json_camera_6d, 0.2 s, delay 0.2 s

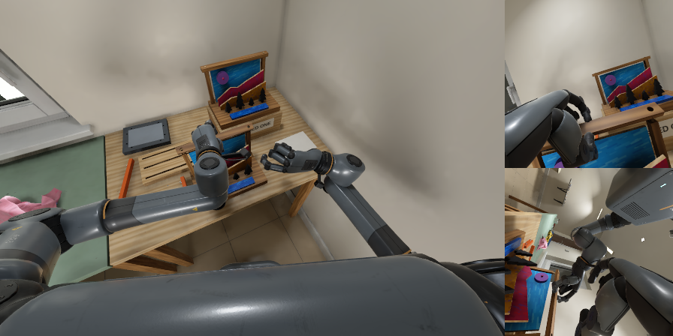R 51 -53 533, -73 -53 43, -64 31 -71, 30, tips 17 15 108, 27 78 109, 6 44 75, -13 40 67. L -119 -99 605, 7 -9 99, 52 85 4, 8, tips 17 -29 107, 25 -61 109, 6 -45 63, -14 -43 56. Base. Head -4 57. Camera 638, 0 -54 -84
{"right": {"position": [0.051, -0.053, 0.533], "rotation": [-0.238, 0.793, 0.560, -0.638, 0.307, -0.706], "gripper": 0.030, "thumb": [0.017, 0.015, 0.108], "index": [0.027, 0.078, 0.109], "middle": [0.006, 0.044, 0.075], "ring": [-0.013, 0.040, 0.067]}, "left": {"position": [-0.119, -0.099, 0.605], "rotation": [0.853, -0.512, -0.105, 0.518, 0.854, 0.043], "gripper": 0.008, "thumb": [0.017, -0.029, 0.107], "index": [0.025, -0.061, 0.109], "middle": [0.006, -0.045, 0.063], "ring": [-0.014, -0.043, 0.056]}, "base": [0.000, 0.000, 0.000], "head": [-0.076, 1.003]}

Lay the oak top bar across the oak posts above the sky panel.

{"right": {"position": [0.051, -0.053, 0.533], "rotation": [-0.238, 0.793, 0.560, -0.638, 0.307, -0.706], "gripper": 0.030, "thumb": [0.017, 0.015, 0.108], "index": [0.027, 0.078, 0.108], "middle": [0.006, 0.044, 0.075], "ring": [-0.013, 0.040, 0.066]}, "left": {"position": [-0.119, -0.096, 0.609], "rotation": [0.840, -0.536, -0.084, 0.534, 0.844, -0.047], "gripper": 0.000, "thumb": [0.019, -0.037, 0.105], "index": [0.024, -0.052, 0.104], "middle": [0.006, -0.045, 0.063], "ring": [-0.013, -0.043, 0.056]}, "base": [0.000, 0.000, 0.000], "head": [-0.076, 1.003]}
